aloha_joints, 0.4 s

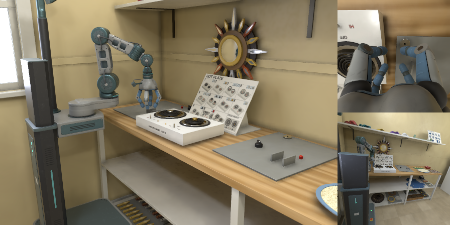R joints 4 31 -13 139 0 54 -82, 414 -145 104, 0 0 -100, 69 73 0, 52, tips 0 -35 158, 35 0 158, 0 36 157, -36 0 158. Torso joints 588. Base. Camera -468 -1648 505, 54 80 -25, 82 -57 -2
[0.076, 0.533, -0.226, 2.419, 0.003, 0.944, -1.427, 0.32, 0.000, -0.035, 0.158, 0.035, 0.000, 0.158, 0.000, 0.036, 0.157, -0.036, 0.000, 0.158, 0.588, 0.000, 0.000, 0.000]

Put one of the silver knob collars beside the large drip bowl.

[-0.087, 0.690, -0.255, 2.539, 0.001, 0.861, -1.420, 0.32, 0.000, -0.036, 0.158, 0.036, 0.000, 0.158, 0.000, 0.036, 0.157, -0.036, 0.000, 0.158, 0.588, 0.000, 0.000, 0.000]
